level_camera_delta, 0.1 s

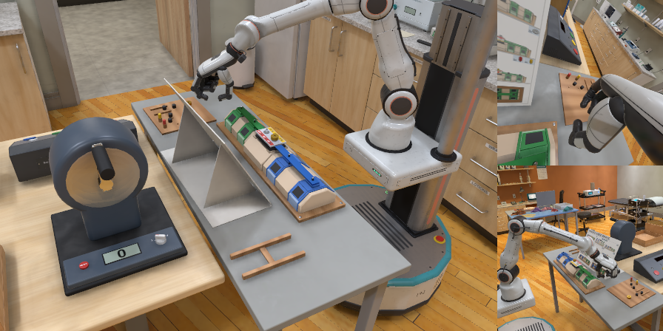R -119 736 1424, 1 100 -1, -100 1 10, 19, tips 24 38 154, 24 95 156, 9 62 105, -14 57 94, -30 56 85. Base. Camera 825, 1 59 81, 100 -2 0

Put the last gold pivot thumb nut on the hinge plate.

R468507540501499502499t500500500i500500500m500500500r500500500l501500499 B500500500
